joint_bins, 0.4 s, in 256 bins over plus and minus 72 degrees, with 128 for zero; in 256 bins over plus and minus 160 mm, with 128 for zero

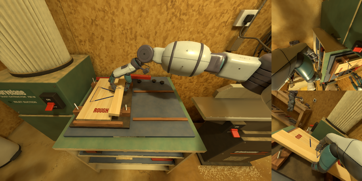R joints 126 34 -90 101 112 -47 -31, 699 97 908, 1 17 -98, 1 98 17, 44, tips 21 26 153, 30 89 154, 5 90 154. L joints 109 139 -98 130 146 -60 83, 297 474 912, 51 -86 0, 0 0 100, 45, tips 21 -25 153, 30 -90 154, 6 -90 155. Torso joints 301. Base. Head 0 40. Camera 257 0 1260, 77 0 -64, 0 -100 0

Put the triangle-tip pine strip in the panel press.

121 130 130 128 127 132 123 62 128 128 128 128 128 128 128 128 128 128 128 128 128 128 128 128 97 128 128 128 128 128 128 128 128 128 128 128 128 128 128 128
